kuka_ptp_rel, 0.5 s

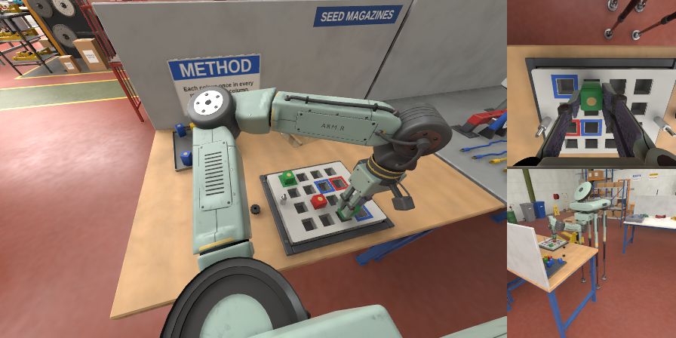R joints -4 108 76 122 -113 -92 -122, 411 -331 87, 0 1 -100, -3 100 1, 33. Torso joints 619. Base. Camera 234 -17 497, 66 -14 -74, -21 -98 0

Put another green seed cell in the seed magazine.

PTP_REL {A1 0.27, A2 -2.03, A3 3.42, A4 1.76, A5 3.52, A6 2.10, A7 -0.88}
GRIP(26.4)
